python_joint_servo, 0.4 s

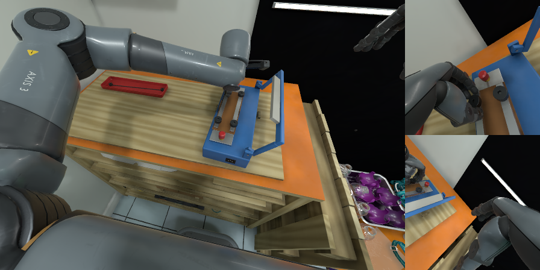R joints 47 92 -10 118 95 -85 28, 522 -303 320, 0 0 -100, 97 26 0, 96, tips 17 -13 122, 29 106 123, 6 107 125, -18 107 121. L joints 96 46 -92 102 62 -73 95, 636 15 110, -1 -1 -100, -98 -18 1, 27, tips 17 -25 124, 25 -69 125, 6 -69 124, -13 -41 67. Torso joints 595. Base. Camera 123 15 481, 59 12 -80, 19 -98 0
right.servo_j([0.813, 1.604, -0.167, 2.052, 1.665, -1.476, 0.485])
right.gripper.move(0.096)
right.move_thumb(0.017, -0.013, 0.122)
right.move_index(0.029, 0.106, 0.123)
right.move_middle(0.006, 0.107, 0.125)
right.move_ring(-0.018, 0.107, 0.121)
left.servo_j([1.681, 0.796, -1.603, 1.781, 1.090, -1.267, 1.654])
left.gripper.move(0.027)
left.move_thumb(0.017, -0.025, 0.124)
left.move_index(0.025, -0.069, 0.125)
left.move_middle(0.006, -0.069, 0.124)
left.move_ring(-0.013, -0.041, 0.067)
torso.move(0.595)
base.move(0.000, 0.000, 0.000)

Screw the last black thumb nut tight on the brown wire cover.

right.servo_j([0.814, 1.603, -0.167, 2.051, 1.665, -1.477, 0.486])
right.move_index(0.029, 0.106, 0.124)
left.servo_j([1.720, 0.470, -1.568, 1.391, 1.336, -1.774, 2.291])
left.gripper.move(0.028)
left.move_thumb(0.017, -0.024, 0.124)
left.move_index(0.026, -0.068, 0.125)
